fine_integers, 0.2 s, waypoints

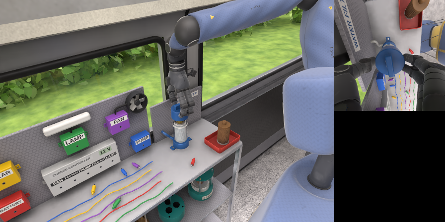R 589 -47 197, 0 0 -100, -98 18 0, 64, tips 0 -43 172, 15 43 174, -15 42 174. Camera -15 420 676, 70 -47 -54, -59 -80 -7
58927,-4675,19662,20091,-24098,-38,6352,0,-4338,17244,1517,4289,17377,-1517,4239,17356

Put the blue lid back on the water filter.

59090,-4596,18708,21911,-22454,-53,4862,0,-1653,16441,1517,2165,16815,-1517,2226,16925
